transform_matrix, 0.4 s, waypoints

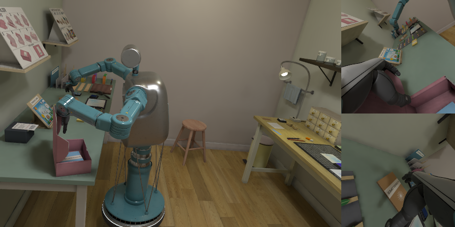R 566 -455 870, -9 -8 -99, 50 -86 3, 96, tips 15 -32 110, 21 125 111, 4 126 113. L 461 294 945, 6 -13 -99, -42 89 -14, 61, tips 15 -9 124, 21 -84 126, 4 -84 125. Base. Camera 178 1621 1570, -19 -92 -34, -98 14 16
right matrix: 0.860 0.503 -0.085 0.566 0.497 -0.864 -0.079 -0.455 -0.113 0.026 -0.993 0.870; gripper: 0.096; thumb: 0.015 -0.032 0.110; index: 0.021 0.125 0.111; middle: 0.004 0.126 0.113
left matrix: -0.903 -0.425 0.061 0.461 -0.429 0.894 -0.126 0.294 0.000 -0.140 -0.990 0.945; gripper: 0.061; thumb: 0.015 -0.009 0.124; index: 0.021 -0.084 0.126; middle: 0.004 -0.084 0.125
base: 0.000 0.000 0.000

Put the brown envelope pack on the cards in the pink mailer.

right matrix: 0.927 0.369 -0.075 0.588 0.365 -0.929 -0.059 -0.529 -0.092 0.027 -0.995 0.857
left matrix: -0.903 -0.425 0.060 0.461 -0.429 0.894 -0.126 0.294 0.000 -0.140 -0.990 0.945; thumb: 0.016 -0.009 0.124; middle: 0.004 -0.085 0.125
